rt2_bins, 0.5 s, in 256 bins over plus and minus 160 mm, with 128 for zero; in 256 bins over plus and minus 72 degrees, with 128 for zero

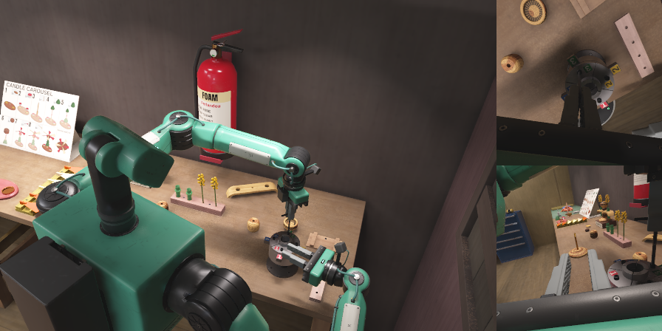R 438 -229 188, -2 100 0, 100 2 1, 24. L 565 -161 201, 0 0 -100, -50 -87 0, 4. Base. Camera -334 -578 1085, 68 44 -58, 56 -83 3

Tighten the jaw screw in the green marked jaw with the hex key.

0 128 128 128 128 128 128 200 129 129 128 129 128 24 255 128 128 128
